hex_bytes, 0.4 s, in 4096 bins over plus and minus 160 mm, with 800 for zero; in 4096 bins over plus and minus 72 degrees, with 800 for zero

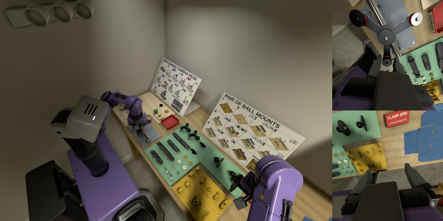R 261 583 152, 0 100 0, 61 0 -79, 94. L -167 703 551, 0 100 0, 100 0 -4, 35. Base. Camera 811, -1 70 71, 100 2 0

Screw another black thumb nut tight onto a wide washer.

8008008008008008000008058028057F47FE2E6A05800800800
